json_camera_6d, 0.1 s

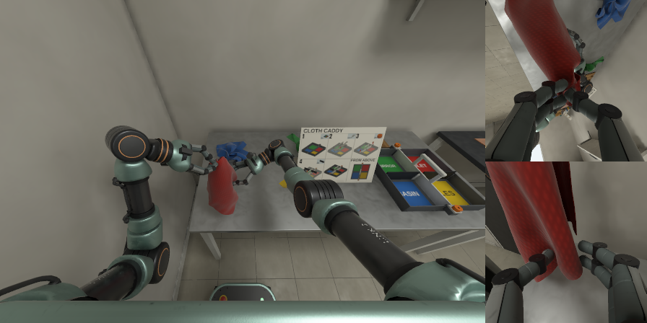R -43 75 710, -85 53 3, -41 -68 60, 32, tips 0 -25 145, 12 24 147, -12 24 147. L -101 4 525, 62 18 76, -8 -95 29, 0, tips 0 6 145, 12 -6 148, -12 -6 146. Base. Head 0 49. Camera 1551, 0 -66 -75
{"right": {"position": [-0.043, 0.075, 0.710], "rotation": [-0.337, -0.496, -0.800, -0.415, -0.685, 0.599], "gripper": 0.032, "thumb": [0.000, -0.025, 0.145], "index": [0.012, 0.024, 0.147], "middle": [-0.012, 0.024, 0.147]}, "left": {"position": [-0.101, 0.004, 0.525], "rotation": [-0.783, 0.240, 0.574, -0.078, -0.953, 0.293], "gripper": 0.000, "thumb": [0.000, 0.006, 0.145], "index": [0.012, -0.006, 0.148], "middle": [-0.012, -0.006, 0.146]}, "base": [0.000, 0.000, 0.000], "head": [0.000, 0.849]}

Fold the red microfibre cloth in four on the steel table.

{"right": {"position": [-0.043, 0.075, 0.710], "rotation": [-0.337, -0.496, -0.800, -0.415, -0.685, 0.599], "gripper": 0.023, "thumb": [0.000, -0.020, 0.145], "index": [0.012, 0.019, 0.147], "middle": [-0.012, 0.019, 0.147]}, "left": {"position": [-0.101, 0.004, 0.525], "rotation": [-0.783, 0.240, 0.574, -0.077, -0.953, 0.293], "gripper": 0.000, "thumb": [0.000, -0.015, 0.134], "index": [0.012, 0.015, 0.137], "middle": [-0.012, 0.009, 0.138]}, "base": [0.000, 0.000, 0.000], "head": [0.000, 0.849]}
